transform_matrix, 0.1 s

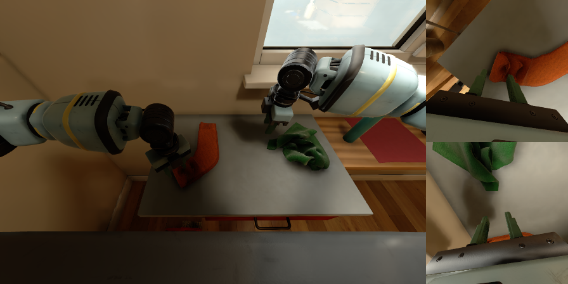R 537 -192 286, 13 -1 -99, -99 9 -13, 36. L 407 125 212, -1 0 -100, 62 -79 -1, 43. Base. Head 0 52. Camera 176 1 655, 62 0 -79, 0 -100 0
right matrix: -0.092 -0.987 0.134 0.537 -0.996 0.091 -0.012 -0.192 -0.001 -0.134 -0.991 0.286; gripper: 0.036
left matrix: 0.788 0.616 -0.008 0.407 0.616 -0.788 0.004 0.125 -0.004 -0.008 -1.000 0.212; gripper: 0.043
base: 0.000 0.000 0.000
head: 0.001 0.907

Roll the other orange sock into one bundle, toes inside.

right matrix: -0.092 -0.987 0.133 0.538 -0.996 0.091 -0.011 -0.192 -0.001 -0.133 -0.991 0.285
left matrix: 0.787 0.617 -0.010 0.409 0.617 -0.787 0.006 0.124 -0.004 -0.011 -1.000 0.211
head: 0.002 0.908
